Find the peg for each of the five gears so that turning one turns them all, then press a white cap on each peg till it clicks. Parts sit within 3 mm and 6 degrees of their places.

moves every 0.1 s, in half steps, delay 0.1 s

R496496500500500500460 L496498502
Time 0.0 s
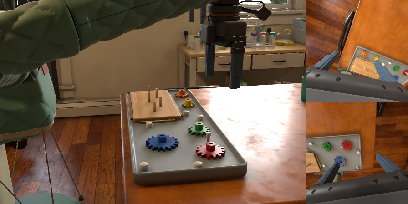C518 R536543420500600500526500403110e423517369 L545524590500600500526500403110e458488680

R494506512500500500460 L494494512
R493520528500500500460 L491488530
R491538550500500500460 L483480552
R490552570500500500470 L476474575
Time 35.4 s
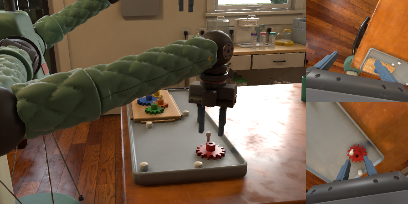C518 R534582437500600501591501458040e429542368 L537514622500600500526500403110e442488701

hold
R498498502
R498508500
R498520500
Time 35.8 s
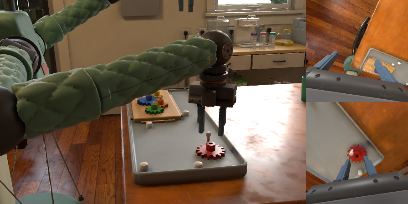C518 R534582437500600500591500458040e429542368 L537513622500600500526500403110e442488701

R498530500
R498534502
R498532502
R496522500
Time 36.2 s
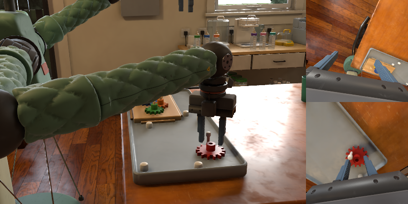C518 R534590437500600500591500458040e429543368 L537513622500600500526500403110e442488701

R496514500
R496508502
R498502502
hold
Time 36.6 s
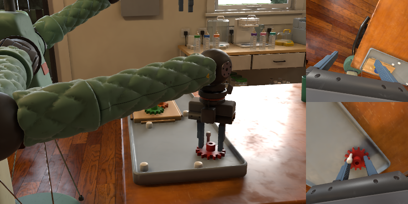C518 R534593437500600500591500458040e428544368 L537513622500600500526500403110e442488701

hold
R496496500500500500460
hold
hold
hold
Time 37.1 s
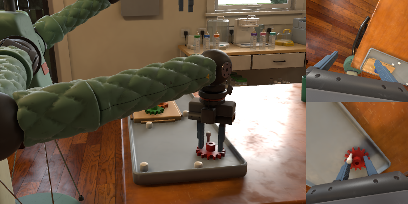C518 R534593437500600500591500458039e428544368 L537513622500600500526500403110e442488701

hold
hold
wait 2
R493488520
R485478542
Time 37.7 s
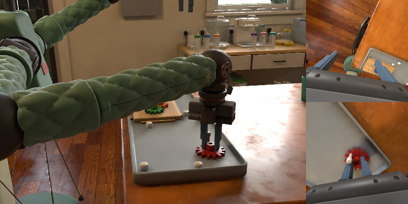C518 R534593437500600500591500458022e428544368 L537513622500600500526500403110e442488701

R476470569500502500500
R466466587e538448517
R464468597500502500500
R463472601502504500500
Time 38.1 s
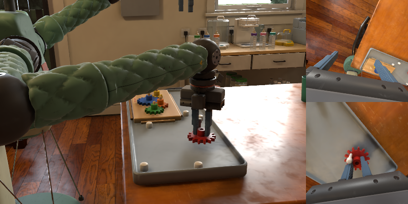C518 R529588452500600500590500457022e432537370 L537513622500600500526500403110e442488701

R465472599
R463472601502504500500
R463472601
R465474601500502500500e559424546
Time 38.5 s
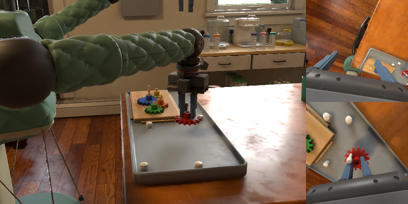C518 R522583473500600500589500454022e441523375 L537513622500600500526500403110e442488700

R465476603500502500500e563424552
R465478599502504502500e562426558
R463476601502504500500e560422562
R463480601e562428568
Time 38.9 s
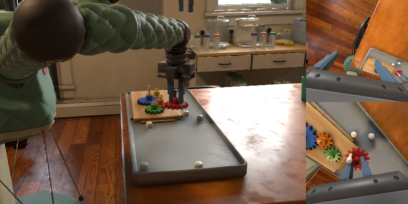C518 R515579495500600500588500452022e452508384 L537514622500600500526500403110e442488700

R465480601500502500500e566434576
R465482603500504500500
R465482603502504500500
R463482603502504500500
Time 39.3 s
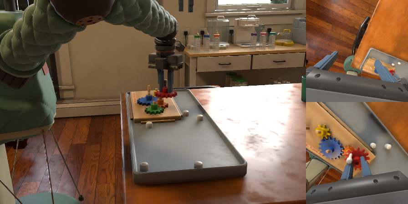C518 R508575516500600499587499450022e464493399 L537514622500600500526500403110e442488700

R463484601e558446595
R463488603500502500500e561454600
R463492603502504500500
R467496599
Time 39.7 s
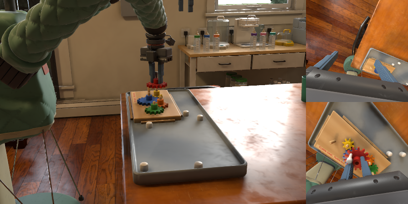C518 R500573538500600499586499449022e475479418 L537513622500600500526500403110e442488700

R468502593502502500500
R470508583500502500500e546480595
R479516557
R487520532
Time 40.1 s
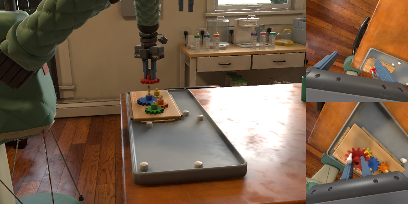C518 R494575556500600499585499447022e483471439 L537513622500600500526500403110e442488700

R494512512
hold
hold
hold
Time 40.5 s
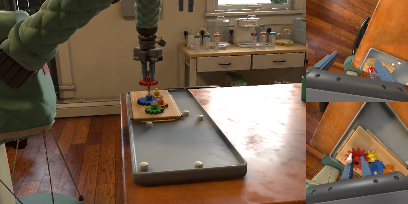C518 R493577559500600500585500447022e486471444 L537513622500600500526500403110e442488700

hold
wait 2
R500498498
hold
hold
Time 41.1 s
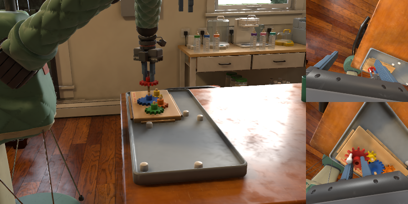C518 R493577559500600500585500447022e486471444 L537513622500600500526500403110e442488700

hold
R496500500
R496506500
R498512500
R498516500
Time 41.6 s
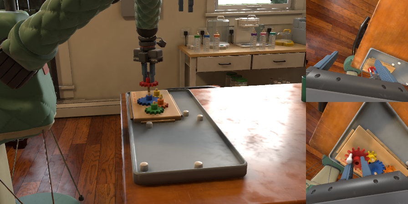C518 R493579559500600500585500447022e486471444 L537513622500600500526500403110e442488700

R498522500
R498530500
R498528500
R498526500
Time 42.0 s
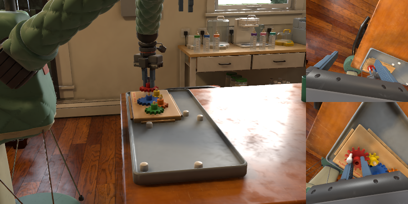C518 R493584559500600500585500447022e488473446 L537513622500600500526500403110e442488700

R498520500
R498514500e516520506
hold
hold
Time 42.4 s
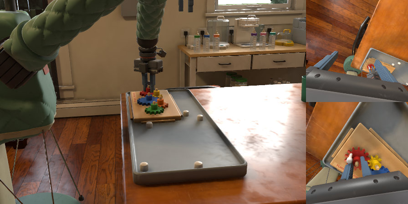C518 R493589559500600500585500447022e490474447 L537514622500600500526500403110e442488700

hold
R498498500500502500518
hold
hold
hold
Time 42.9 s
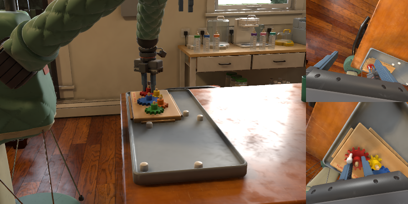C518 R493589559500600500584500446038e491475447 L537513622500600500526500403110e442488700

R498498500
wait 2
R498476500
R500454498
R508442486500506500500
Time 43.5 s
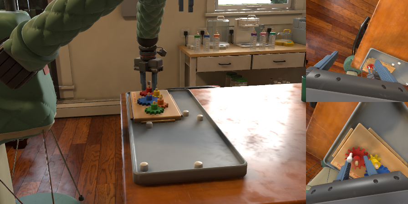C518 R493586559500600500584500446040e490474447 L537514622500600500526500403110e442488700

R519446467500514500500
R537458443500524500500e472512435
R548476423500532500500e472524425
R554492415500534500500e472530425
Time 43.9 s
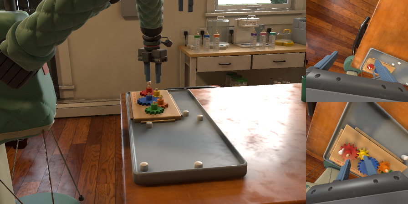C518 R499576550500600500577500436040e483472437 L537513622500600500526500403110e442488700

R556500413500536500500e472530431
R554506415500536500500e474534439
R554512415498536498500e479534445
R554518417498536498500e481536450
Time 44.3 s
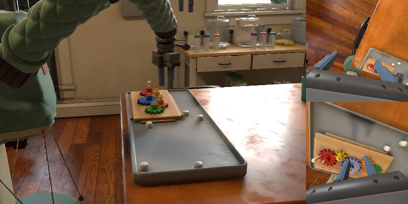C518 R511577531500600501557501418040e475478419 L537513622500600500526500403110e442488700

R552522419498536500500e485538456
R552528421498534500500
R546534427498530498500
R533534447500522498500
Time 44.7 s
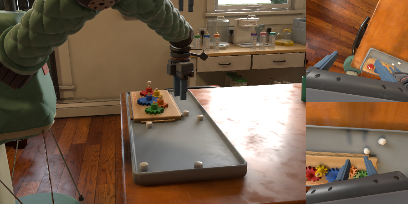C518 R522583514500600500535500406040e469486408 L537513622500600500526500403110e442488700

R519528467500514498500
R508514488
R500504498498502500500
hold
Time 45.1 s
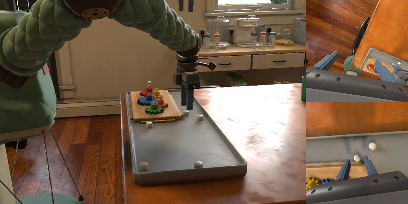C518 R526589508500600500526500404040e468490404 L537513622500600500526500403110e442488700

hold
R498496500
hold
hold
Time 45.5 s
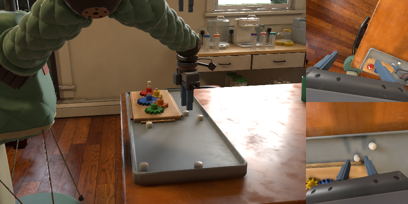C518 R526589507500600500526500403040e468490404 L537513622500600500526500403110e442488700

R498494502
hold
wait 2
R496504500
R494510500
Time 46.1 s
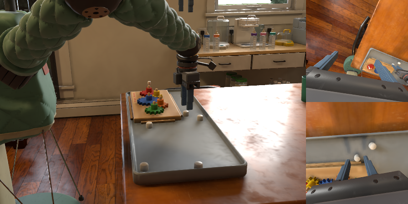C518 R526589508500600500526500403040e468490404 L537513622500600500526500403110e442488700

R494516500
R496516500
R498512502
R498506502
